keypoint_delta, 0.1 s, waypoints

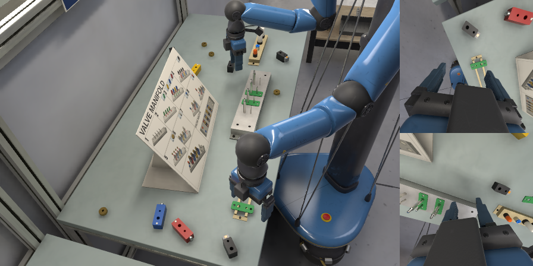R 72 837 1138, 1 100 -1, -25 1 97, 45. L 63 813 488, 0 100 0, -68 0 73, 94. Base. Camera 953, -6 73 68, 100 9 0

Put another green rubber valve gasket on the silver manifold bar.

R470538648538500530459499473 L500500501500500499499499498 B500501500
